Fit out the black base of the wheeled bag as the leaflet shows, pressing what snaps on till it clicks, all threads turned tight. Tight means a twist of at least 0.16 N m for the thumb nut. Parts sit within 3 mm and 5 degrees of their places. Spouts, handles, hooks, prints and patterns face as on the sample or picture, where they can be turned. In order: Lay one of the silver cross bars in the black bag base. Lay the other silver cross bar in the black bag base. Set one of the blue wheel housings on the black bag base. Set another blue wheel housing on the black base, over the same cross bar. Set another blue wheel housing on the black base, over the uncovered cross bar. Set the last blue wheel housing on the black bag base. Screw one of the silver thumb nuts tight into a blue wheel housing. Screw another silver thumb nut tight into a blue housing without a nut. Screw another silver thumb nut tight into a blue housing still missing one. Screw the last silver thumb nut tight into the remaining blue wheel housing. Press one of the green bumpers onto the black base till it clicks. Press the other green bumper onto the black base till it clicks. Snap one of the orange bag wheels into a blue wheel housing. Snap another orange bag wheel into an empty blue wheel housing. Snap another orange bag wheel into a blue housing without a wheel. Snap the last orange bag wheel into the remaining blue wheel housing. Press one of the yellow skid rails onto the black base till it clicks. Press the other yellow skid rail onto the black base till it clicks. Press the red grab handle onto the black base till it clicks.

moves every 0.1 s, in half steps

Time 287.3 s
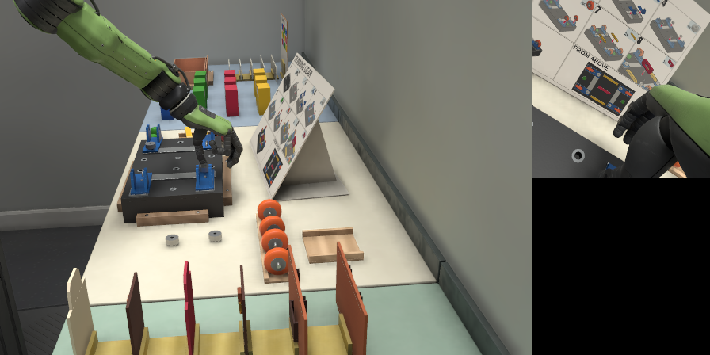C523 R475623553503600500600497506040t519517625i523572625m506573625r490540566e411529508

R522498485t498509499
R516500479501496498500t497507499
R505502473500494500500t495503500
R497502471499494502500t494500500
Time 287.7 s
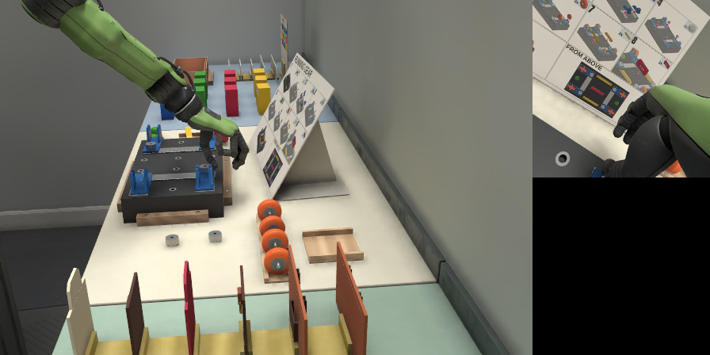C523 R477623549503600501599497510029t519528624i523572625m506573625r490540566e413527507

R487502477498494504500t494497500
R476502485500494504500t495495500
R472500496500496504500t497494501
R472500505498496504500t499492501
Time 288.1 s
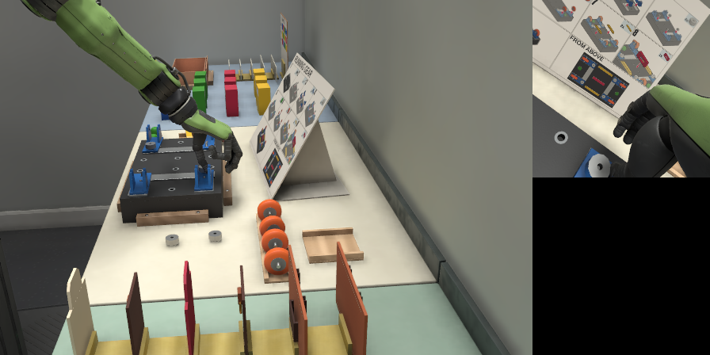C523 R473623546500600500599500513031t511526623i523572625m506573625r490540566e413523505

R476500519499496502500t501491501
R480500528500494500500t503493501
R492500532501494498500t505496501
R501500532t507500501
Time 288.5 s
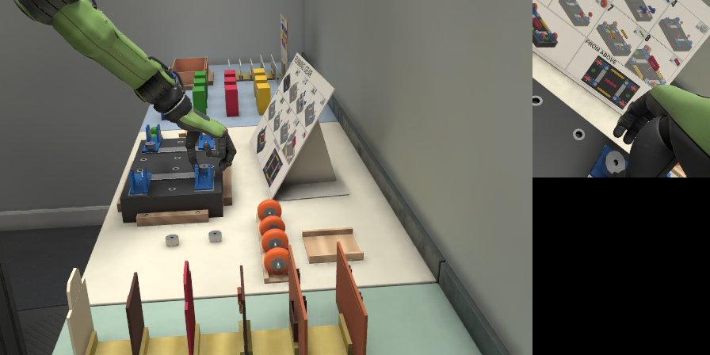C523 R470624550500600499599500517042t510515624i523572625m506573625r490540566e412525505

R512498529502496496500t507503500
R523498521500494496500t505505500
R527498510500494496500t502506500
R526498498502496496500t500507499
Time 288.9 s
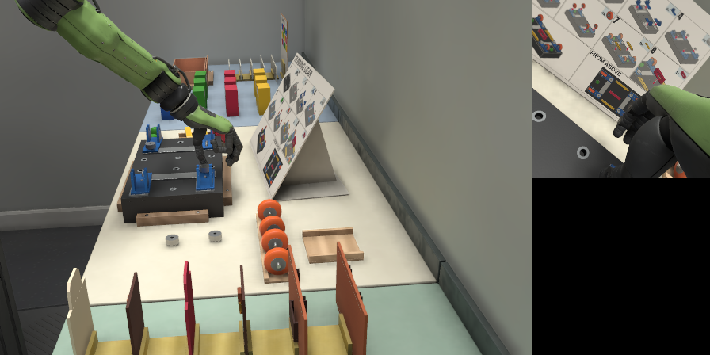C523 R474623555503600500598497520040t519518625i523572625m506573625r490540566e412528507

R526500487502496496500t498506499
R520500479501496498500t496505499
R509500475500494500500
R500502475499494502500t495500500
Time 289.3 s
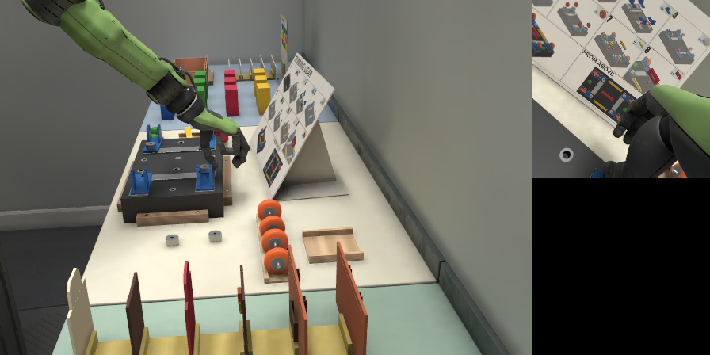C523 R478623551504600501597496524031t518526624i523572625m506573625r490540566e414526507

R496502482t496497500
Rt496495501
Rt497494501
Rt498493501
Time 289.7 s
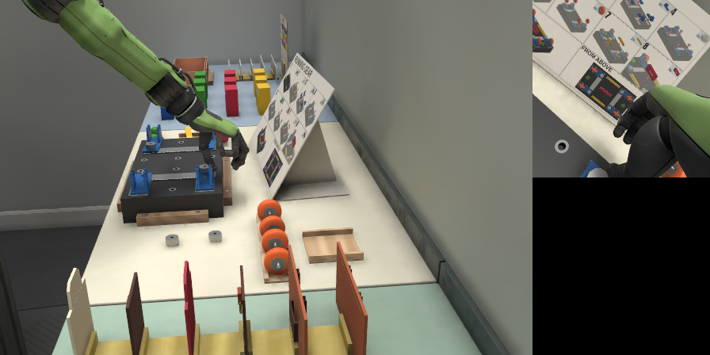C523 R477623549503600501597497525032t513525624i523572625m506573625r490540566e414524506

Rt500493501
R493500496499498502500
R483502489498496504500t501494501
R474502493500496504500t502493501
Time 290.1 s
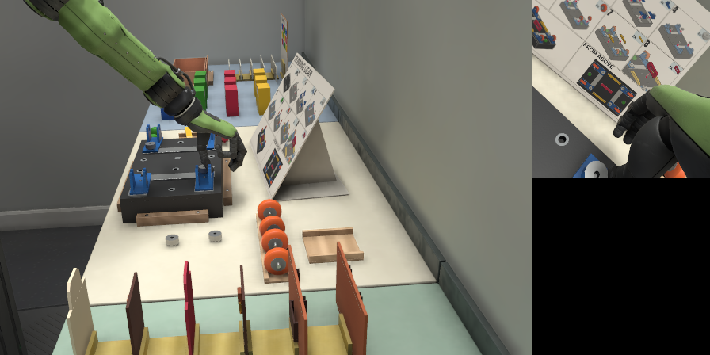C523 R475624547502600500596498527035t512522624i523572625m506573625r490540566e414523505

R470500502500496504500
R473500513501496503500t503495500
R477500522499494502500t504497500
R486500526500494500500t504500500
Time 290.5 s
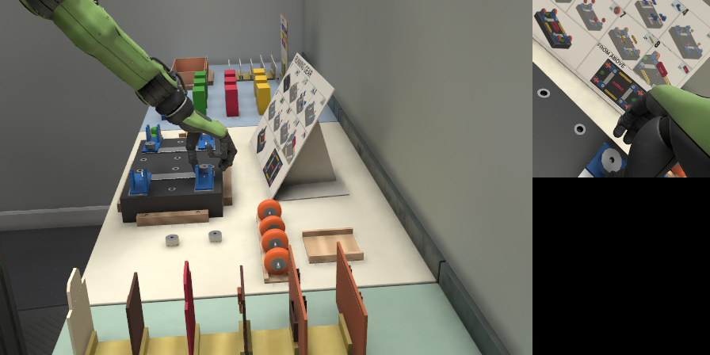C523 R470624550500600500595500530042t514515625i523572625m506573625r490540566e413522504

R497498530501496498500t504503500
R508498527502496496500t503505500
R517498523501496494500t502507499
R522498514501496494500t500506499
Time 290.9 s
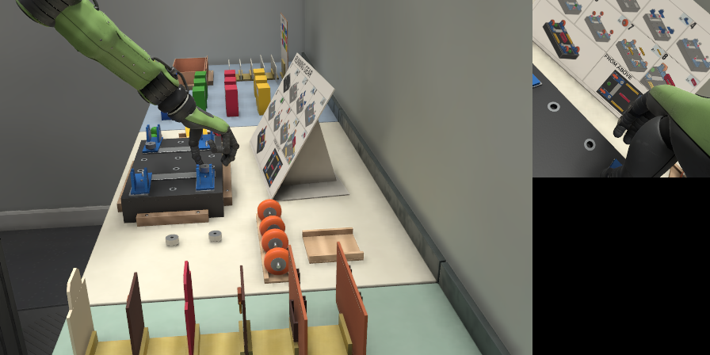C523 R472623556503600501594497533039t518518625i523572625m506573625r490540566e412526506

R525498504500494496500t498506499
R524500493500494496500t497505500
R523500483
R515500476500496500500t496501500
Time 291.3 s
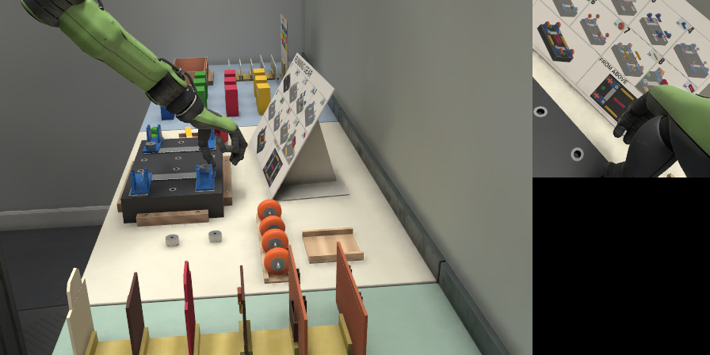C523 R477623554505600501593495536033t517525624i523572625m506573625r490540566e413526507

R505502473500494500500t496499500
R494502474499494502500t497497500
R484502475500494504500t497495501
R476502485499496506500t498494501
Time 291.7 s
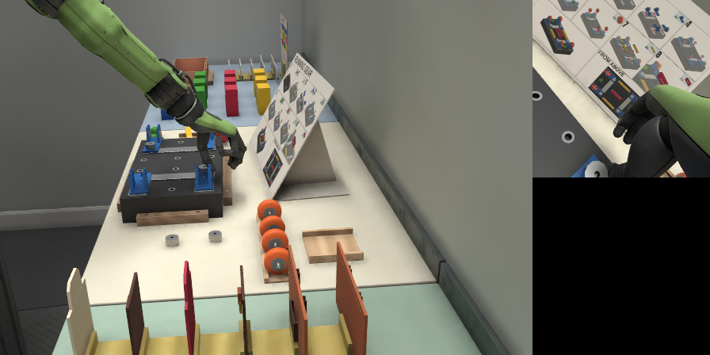C523 R475623548503600501591497540032t513525624i523572625m506573625r490540566e414523505

R472502496498496504500t500494501
R472502510498494504500t501494500
R473500520t503496500
R481498526500496500500t504498500
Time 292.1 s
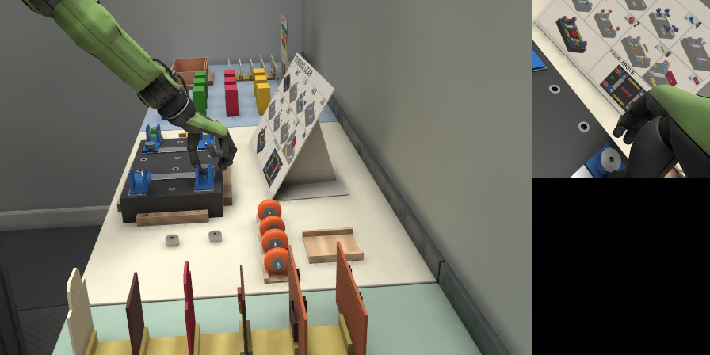C523 R470624549501600500590499543039t510518624i523572625m506573625r490540566e413522504

R490498531501494498500t506501500
R503498531502494496500t506503500
R514496528503496495500t505505500
R522498519501496494500t502507500
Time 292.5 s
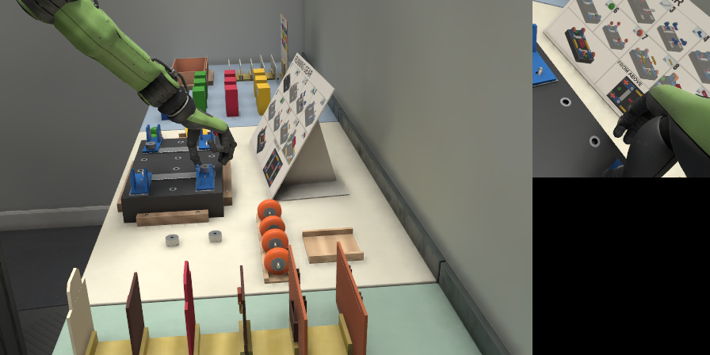C523 R471623556504600501588496547040t518517625i523572625m506573625r490540566e412524505

R525498509501496494500t500507500
R525500495503496495500t499505500
R526500487502494496500t497503500
R517500477t496502500
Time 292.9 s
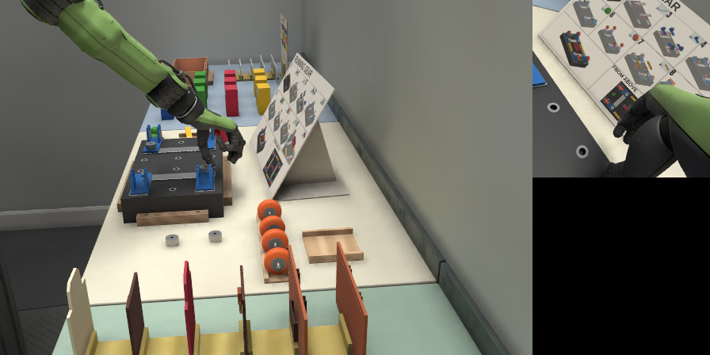C523 R476623555507600503586492550033t518525624i523572625m506573625r490540566e413525506

R507500474498496499500t496500500
R496502473499494502500t496498500
R488502475498494504500t497495500
R479502484498496504500t498494500
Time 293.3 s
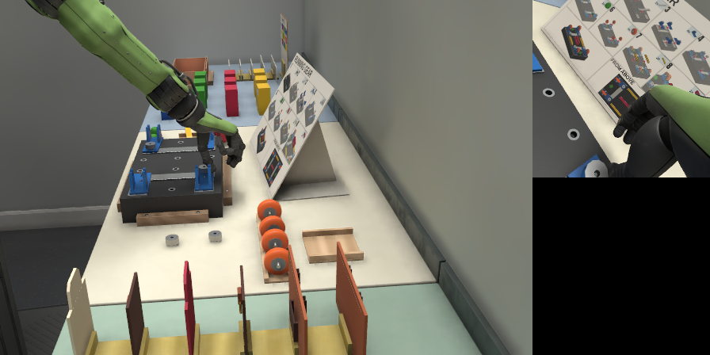C523 R475623550505600501585495553032t513526624i523572625m506573625r490540566e414523505

R473502495499496506500t500494500
R470500504500494504500t501494500
R473500513t503495501
R476500510499498502500t504498501
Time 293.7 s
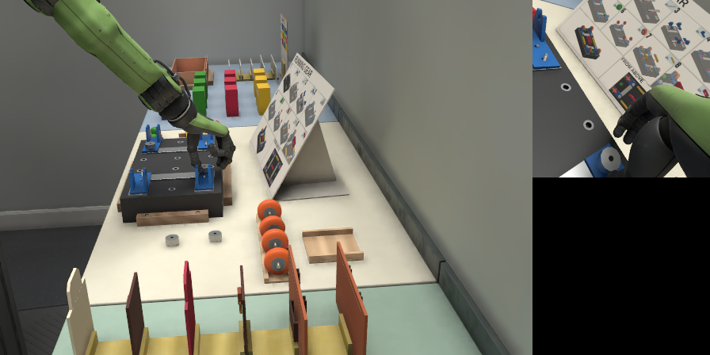C523 R470624550503600501583497555039t511518624i523572625m506573625r490540566e414521504

R481500501498498504500t505500501
R488498496t504502500
Rt501503500
hold
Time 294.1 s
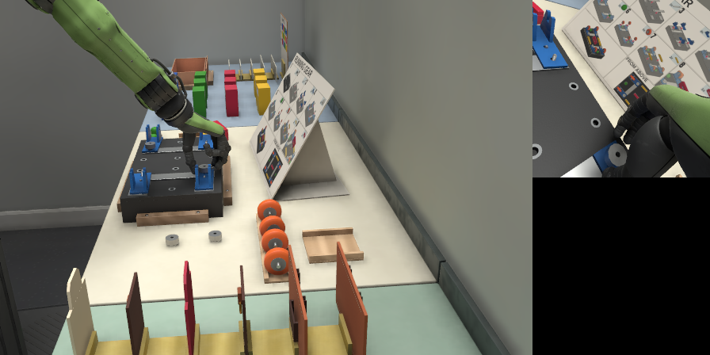C523 R468624550501600500583499556037t516520625i523572625m506573625r490540566e413520503

Rt499502500
hold
R502500501
R504500505
R503500515501500498500
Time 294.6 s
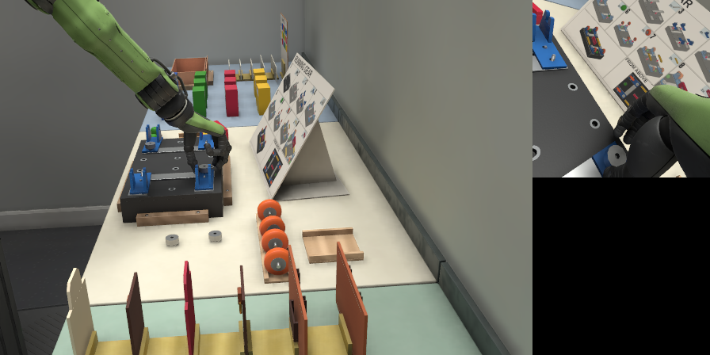C523 R468624550501600500583499556036t515521625i523572625m506573625r490540566e413520503

R504498527502500496500
R506498531503500495500
R509498530503500495500t502505499
R517498523501502494500t501507499
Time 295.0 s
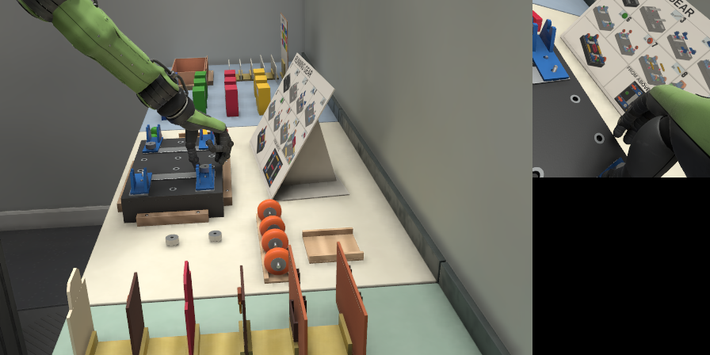C523 R469623556505600502583495556040t516518625i523572625m506573625r490540566e412523504

R526498514501500494500t500508499
R530500500501500494500t498506499
R525502487
R519500478t497501500
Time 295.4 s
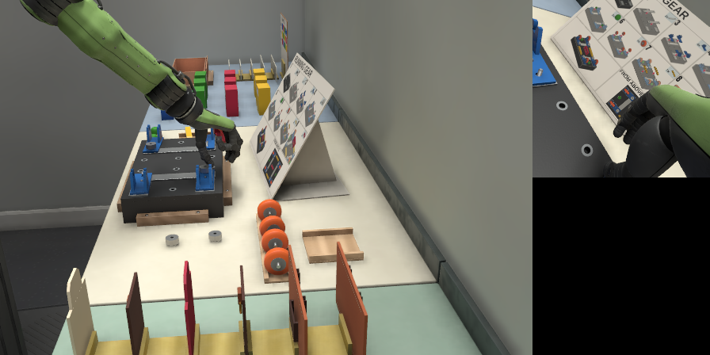C523 R475623556508600503583492556031t517526624i523572625m506573625r490540566e413525506

R511500472t496499500
R500502470498500504500t496496500
R488504471499500506500t497494501
R479504480499500506500t498492501
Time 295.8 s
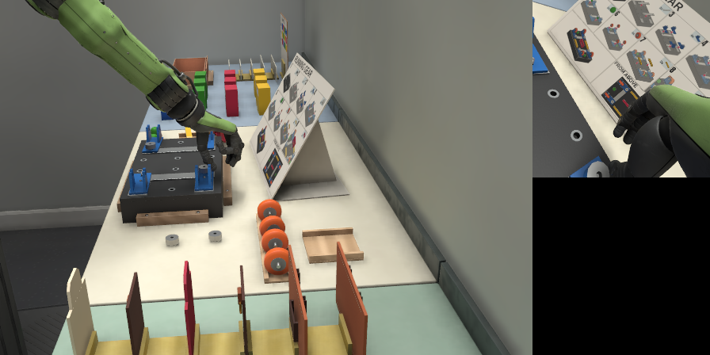C523 R475623550505600502583494555028t513529623i523572625m506573625r490540566e414523505

R473504487499500506500t500490502
R468502501499500506500t502488502
R468500512t504490502
R479498523t505495501
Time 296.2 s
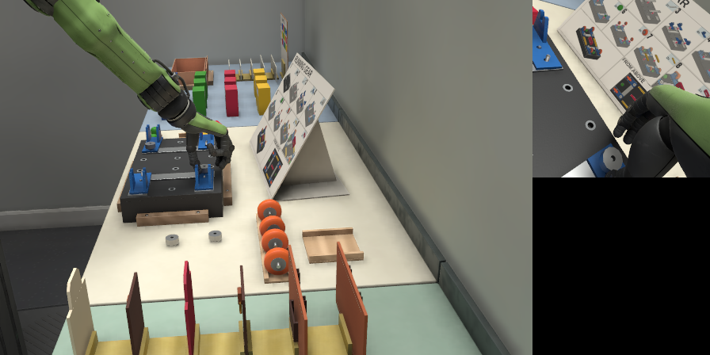C523 R469624551502600501583498556041t513516625i523572625m506573625r490540566e414521504

R487500527t504499500
R500500530500500496500t502503500
R511498526501500494500t500505499
R519498519503500495500t499505499
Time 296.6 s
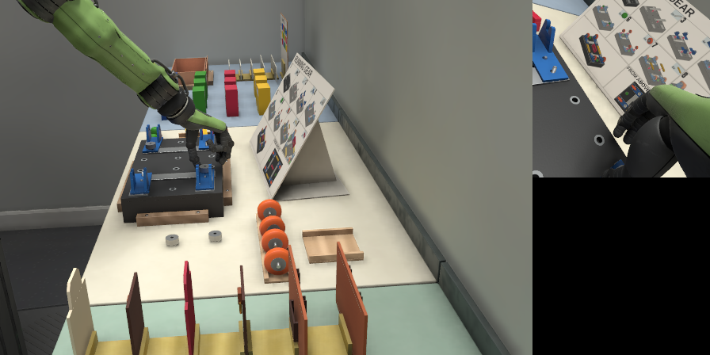C523 R469624556505600502583495555041t516517625i523572625m506573625r490540566e412524505

R525498509503500495500t499506499
R527500496500500496500
R527500487500500496500t497504500
R521500477
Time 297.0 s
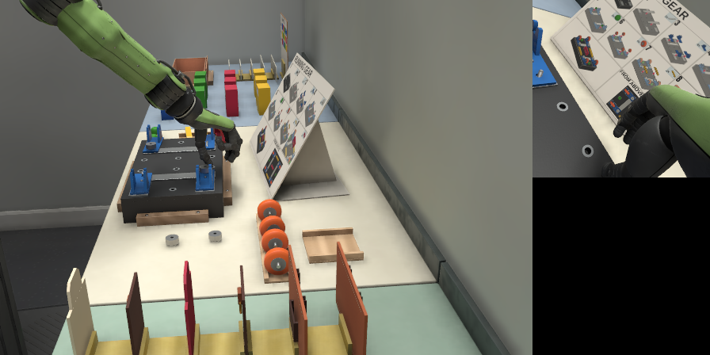C523 R475623556508600503583492555033t518524624i523572625m506573625r490540566e413525506

R512502470499500502500t494500500
R499504468498500504500t495497500
R489504469497500505500t496494500
R480504478499500506500t497492501
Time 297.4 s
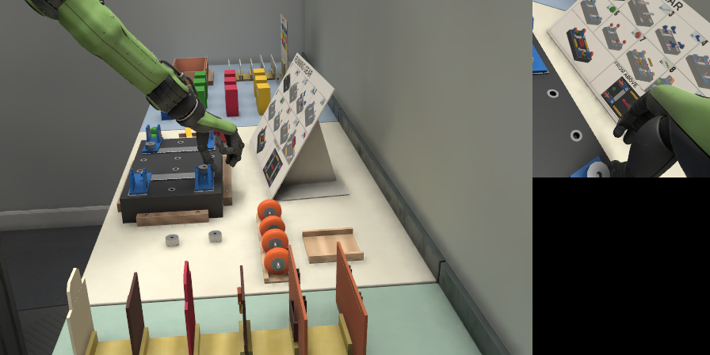C523 R475623551506600502583494555029t513529623i523572625m506573625r490540566e414523505

R471504487499500506500t499490501
R470502502497500505500t502491502
R471500512498500504500t504494501
R476498510500500504500
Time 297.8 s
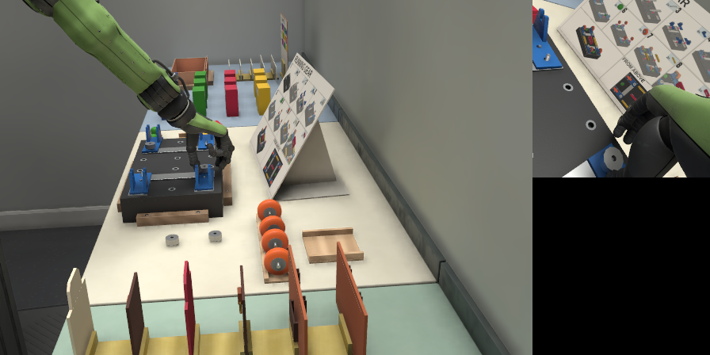C523 R469624550502600501583498555040t513517625i523572625m506573625r490540566e413521504

R482500499498500504500t504500500
R489500494t502503500
R496500495t501504500
hold
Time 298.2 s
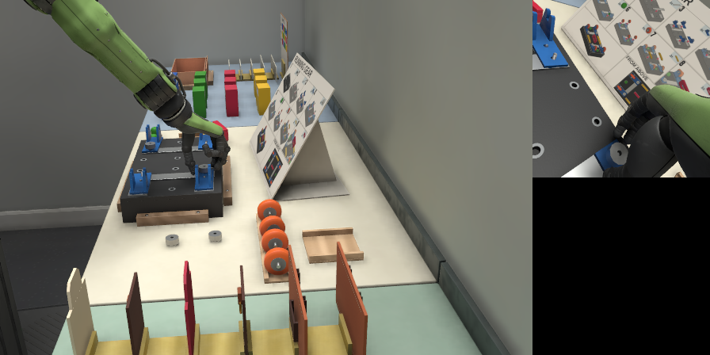C523 R467624550501600500583500555038t515520625i523572625m506573625r490540566e413520503

hold
R498498499502492501500t500503500i500498500m500498500
R496498498503484499500t500505499m500498499
R496500498502480496500t500502500m500498500
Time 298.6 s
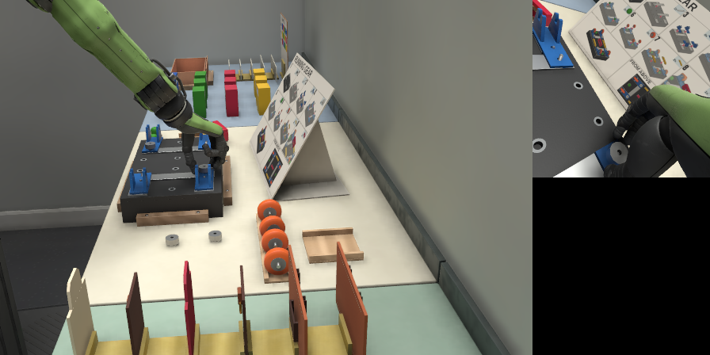C523 R467624550501600501579498562032t515524624i523571625m506571625r490540566e414519503

R497500501500482496500
R499500502501488498500
hold
R500500500500500500500
hold
Rt500505500i500496500m500496500
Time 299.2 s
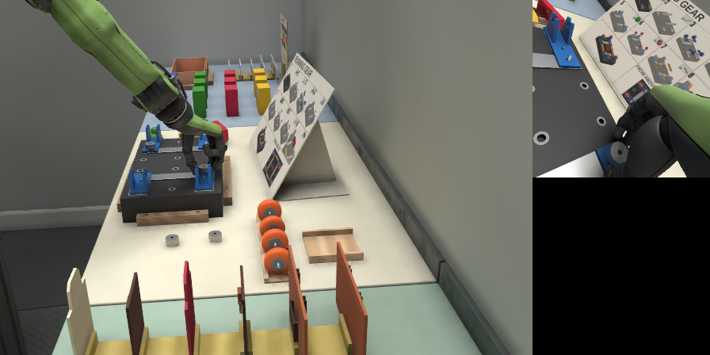C523 R467624550503600502574497567032t515523625i523571625m506570625r490540566e413520503

Rt500506500m500495500
R500500500498500499500t500506500i500495500m500495500
Rt500501500i500495500m500495500
Ri500495500m500495500
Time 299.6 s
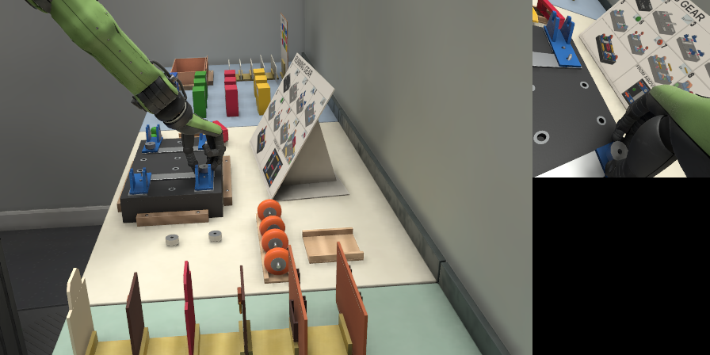C523 R466624549503600501574497567022t516528625i523565625m506564626r490540566e413520503

Ri500495500m500499500
Rt500503499i500499500m500498499
Rt501517495i499495498m500493497r500500499
Rt502527491i498490496m499488495r500500497
Rt502528490i498488495m499487494
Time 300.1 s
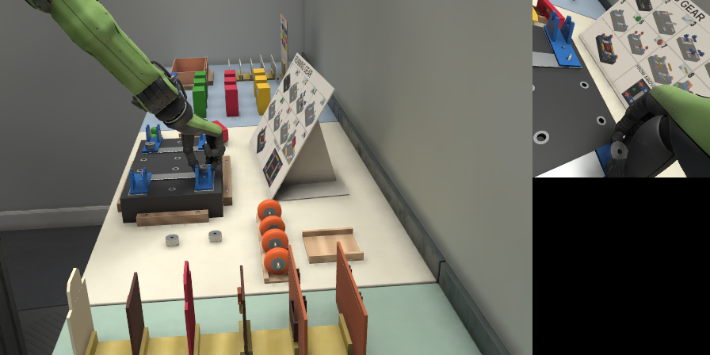C523 R467624549503600501574497567018t516529624i523562625m506562625r490540564e413520503

R500498500500502500500t502526491r500500497
R502500501498514504500r500500497
R502500501499530506500
R502500501498548508500r500500497
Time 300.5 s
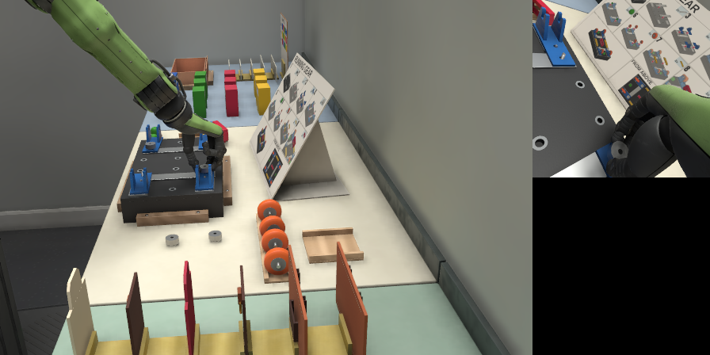C523 R467624550501600500581499558017t515530624i523561625m505562625r490540560e413520503

R502500501497562505500
R502498501498568504500r500501497
R500498500500570500500
R498498499499570497500
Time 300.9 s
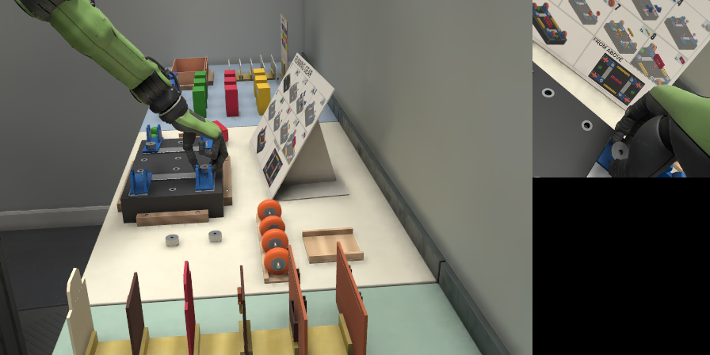C523 R467624550498600500599502514017t512530624i523561624m505562625r490541557e411524504

R498498499499570497500t508529488i498488496m500485493r500501499
R498498499498570495500t509532486i498487495m500483492
R498498499498568495500t510536484i498485495m499481491r499501499
R497498501498556495500t511535484r499501499
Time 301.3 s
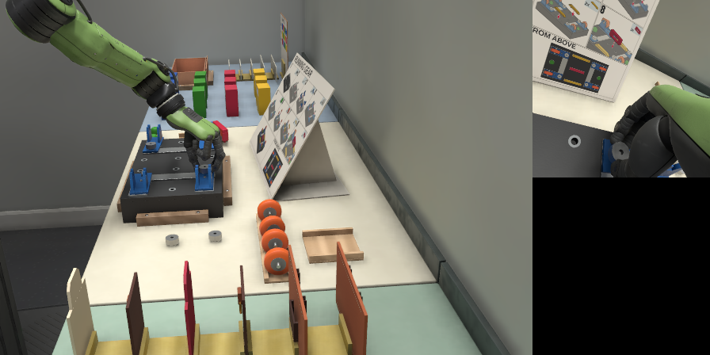C523 R467624550501600500593499464016t509531624i524559624m506563625r490542556e407534509

R496498498497540496500t513535484
R496498498498522499500t514535484i496486494
hold
Rt515534484i495484493
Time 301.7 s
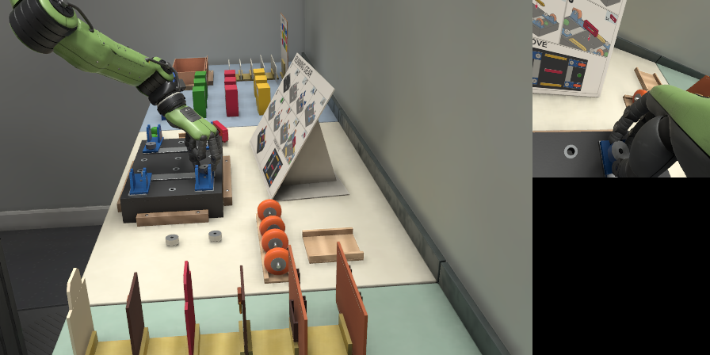C523 R467624549503600499585497447014t509532623i525560625m503562625r489543555e406538512

R498500499500500500500
hold
Rt516534484
Rt513527490i497487495m501486494
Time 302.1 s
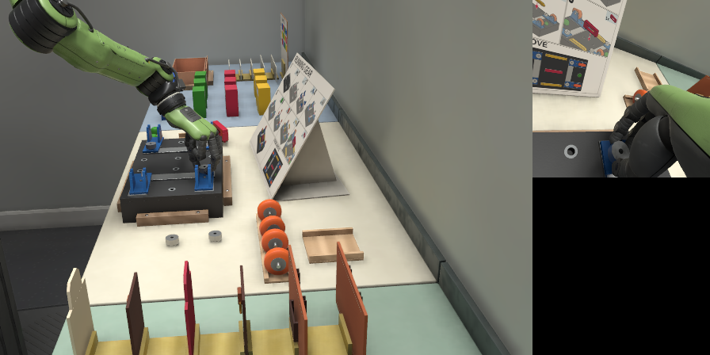C523 R467624549503600499585497447014t510531624i524560625m503562625r489543555e406538512

Rt504509498i499495499m501495499
Rt499499500i500501500m500501500
Rt499498500i500502500m500502500
Rt500498499i499503499m500503499
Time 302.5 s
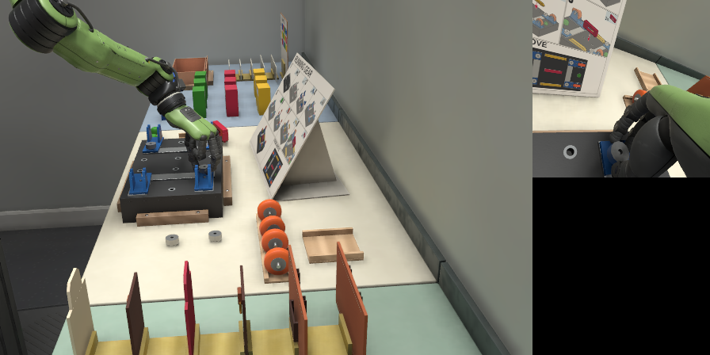C523 R467624549503600499585497447019t508529624i525562625m503563626r489543555e406538512

R499500502t501497500i500504500m500504500
Rt504493500i499508500m501507500r500498504
Rt505495500m502505500r500499505
Rt504498500i499503500r500500506
